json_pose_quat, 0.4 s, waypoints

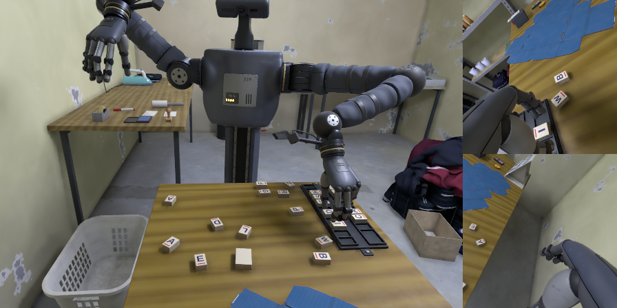R 478 -273 367, 0 0 -100, 100 0 0, 96, tips 15 -12 123, 21 106 124, 4 106 125, -13 107 122, -28 104 102. L 514 287 60, 0 0 -100, -94 -35 0, 42, tips 14 -18 125, 24 -75 126, 6 -75 126, -10 -40 64, -22 -40 57. Base. Camera 1180 111 465, -92 -12 -38, -14 99 3
{"right": {"position": [0.478, -0.273, 0.367], "rotation": [0.001, 0.707, 0.707, 0.000], "gripper": 0.096, "thumb": [0.015, -0.012, 0.123], "index": [0.021, 0.106, 0.124], "middle": [0.004, 0.106, 0.125], "ring": [-0.013, 0.107, 0.122], "little": [-0.028, 0.104, 0.102]}, "left": {"position": [0.514, 0.287, 0.060], "rotation": [0.001, 0.822, -0.569, 0.002], "gripper": 0.042, "thumb": [0.014, -0.018, 0.125], "index": [0.024, -0.075, 0.126], "middle": [0.006, -0.075, 0.126], "ring": [-0.010, -0.040, 0.064], "little": [-0.022, -0.040, 0.057]}, "base": [0.000, 0.000, 0.000]}

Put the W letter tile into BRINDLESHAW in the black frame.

{"right": {"position": [0.478, -0.274, 0.367], "rotation": [0.000, 0.707, 0.707, 0.000]}, "left": {"position": [0.575, 0.269, 0.044], "rotation": [0.001, 0.869, -0.495, 0.002], "gripper": 0.043, "ring": [-0.010, -0.040, 0.066], "little": [-0.021, -0.040, 0.058]}}
